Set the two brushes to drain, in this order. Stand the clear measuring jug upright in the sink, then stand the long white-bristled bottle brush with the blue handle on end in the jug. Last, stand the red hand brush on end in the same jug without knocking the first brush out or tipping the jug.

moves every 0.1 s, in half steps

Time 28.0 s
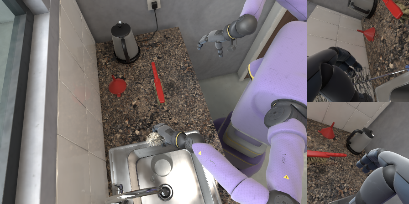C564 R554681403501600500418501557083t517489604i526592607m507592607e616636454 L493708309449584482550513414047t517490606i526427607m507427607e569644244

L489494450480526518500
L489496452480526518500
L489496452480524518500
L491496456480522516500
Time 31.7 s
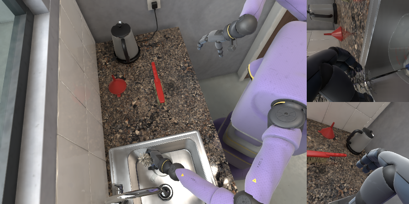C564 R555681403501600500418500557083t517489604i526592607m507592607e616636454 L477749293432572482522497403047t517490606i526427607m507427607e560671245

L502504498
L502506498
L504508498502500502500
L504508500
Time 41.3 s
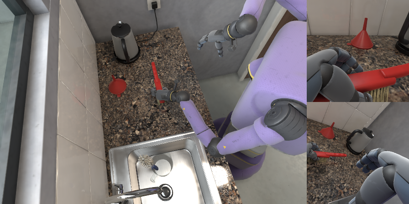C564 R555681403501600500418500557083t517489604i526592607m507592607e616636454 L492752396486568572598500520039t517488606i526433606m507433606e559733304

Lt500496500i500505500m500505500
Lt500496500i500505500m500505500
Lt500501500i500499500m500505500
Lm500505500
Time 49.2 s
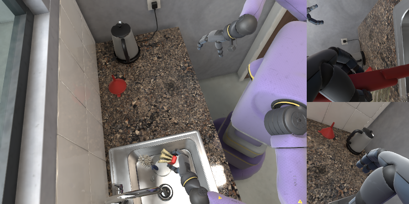C564 R554681403501600500418500557083t517489604i526592607m507592607e616637454 L504716289426560531469512406029t518484606i526440606m507440606e597687234

hold
hold
L504496502
hold
hold
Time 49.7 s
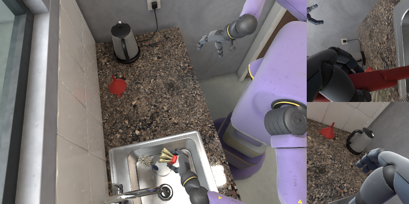C564 R554681403501600500418501557083t517489604i526592607m507592607e616637454 L505716289426560531469512406029t517484606i526440606m507440606e597687234

L504502500498498504500
L504512502496496508500
L504530502494494510500
L502550500494494510500e508524506
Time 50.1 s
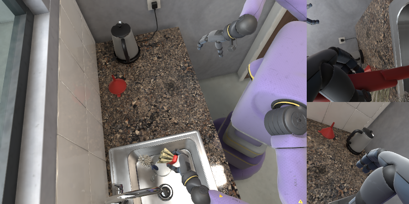C564 R555681403501600500418500557083t517489604i526592607m507592607e616637454 L504720289423558528471508404029t517484606i526440606m507440606e599688234

L502566500
L504576500
L504576500
L502572502e494538514
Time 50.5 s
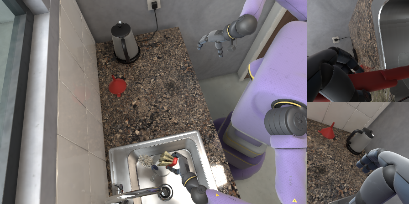C564 R554681403501600500418500557083t517489604i526592607m507592607e616636454 L504736289421556526473506404029t517484606i526440606m507440606e599695236

L502566502500500502500e494540516
L502562502e494540518
L502556500
L502550500
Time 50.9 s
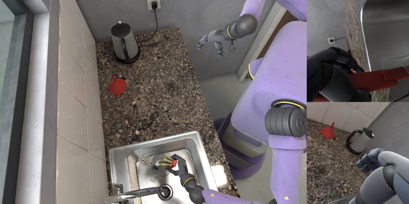C564 R555681403501600500418500557083t517489604i526592607m507592607e616636454 L504751289421555526473505404029t517484606i526440606m507440606e598704240

L502536500
L504522502500500502500
L504508502
hold
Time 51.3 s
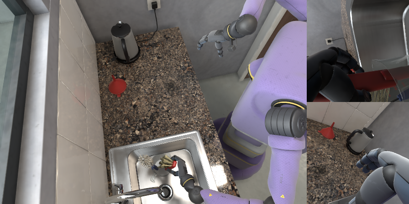C564 R554681403501600500418500557083t517489604i526592607m507592607e616636454 L503757289420555526473505404029t517484606i526440606m507440606e597707242

hold
hold
L502500498
L502504498500500498500
L504506500e498512506
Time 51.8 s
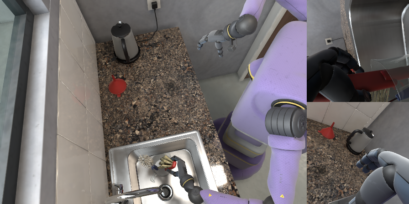C564 R555681403501600500418500557083t517489604i526592607m507592607e616636454 L503758289421555526473506404029t517484606i526440606m507440606e597708242

L504506500e502520510
L504496500e498500500
Le494490496
hold
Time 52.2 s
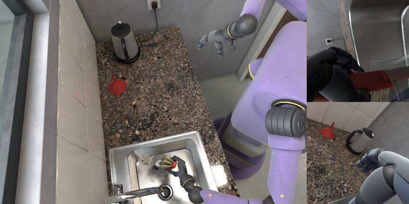C564 R555681403501600500418500557083t517489604i526592607m507592607e616636454 L504758289421556526473506404028t516484606i526440606m507440606e597708242

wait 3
Lt506470491i500520492m500511497
Lt503486497i500509497m500505498
Lt500501500i500499500m500499500
Lt500502500i500497500m500497500
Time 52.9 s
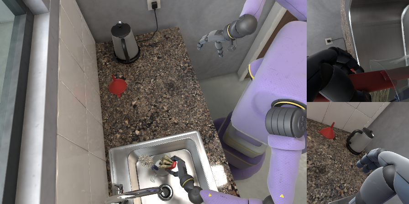C564 R555681403501600500418500557083t517489604i526592607m507592607e616636454 L503758289421555526473506404032t516486606i526438606m507438606e597708242

Lt500504500i500496500m500496500
Lt501509499i500489500m500491500
Lt501507499m500493500
Lt500503500i500495500
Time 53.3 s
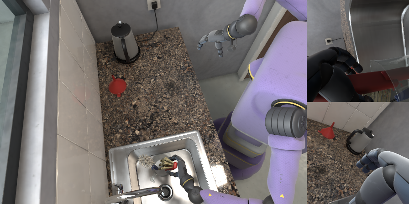C564 R555681403501600500418500557083t517489604i526592607m507592607e616636454 L503758289421555526473506404048t517493605i526429607m507429607e597708242

Lt500499500
hold
Lt500498500
hold
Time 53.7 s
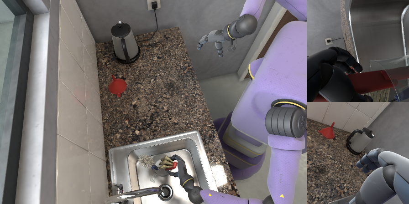C564 R555681403501600500418500557083t517489604i526592607m507592607e616636454 L503758289421555526473506404047t517491605i526429606m507429606e597708242

hold
L510494498t500508500i500492500m500492500
L518490494t500517500i500483500m500483500
L534486489t500514500
L548480485t500509500
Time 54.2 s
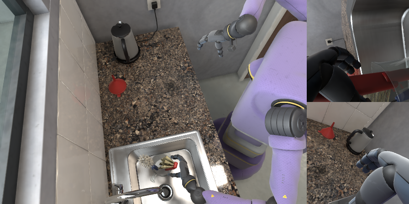C564 R554681403501600500418501557083t517489604i526592607m507592607e616636454 L506757288421555526473506404070t516503606i526418607m507418607e601707241

L562470483
L568458482e558452479
L570444484e555426473
L568432486e551412475
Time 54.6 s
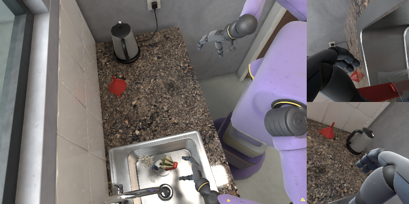C564 R555681403501600500418500557083t517489604i526592607m507592607e616637454 L521749284421556525473505404080t516508605i526412607m507412607e613696237

L562430489e548416483
L554436491e542426491
L538452495e528442495
L524470497e518466498
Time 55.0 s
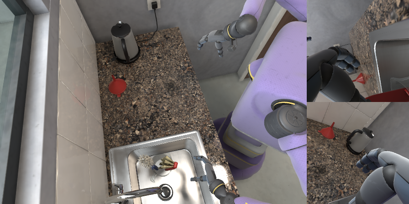C564 R555681403501600500418501557083t517489604i526592607m507592607e616637454 L532736282421556525473505404080t516508605i526412607m507412607e623680234

L512486498e506488502
Le500496500
hold
hold
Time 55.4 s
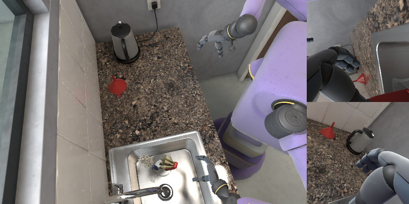C564 R554681403501600500418501557083t517489604i526592607m507592607e616637454 L533735282421556526473505404080t516508605i526412607m507412607e624678234

hold
hold
hold
hold
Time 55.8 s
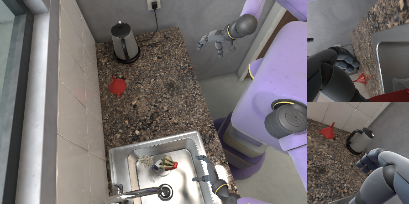C564 R555681403501600500418500557083t517489604i526592607m507592607e616637454 L533735282421555526473505404080t516508605i526412607m507412607e624678234

L502496500
hold
hold
hold
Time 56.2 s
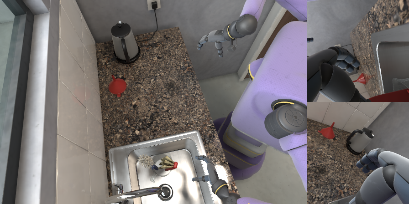C564 R555681403501600500418500557083t517489604i526592607m507592607e616637454 L533735282421555526473505404080t516508605i526412607m507412607e624678234

done
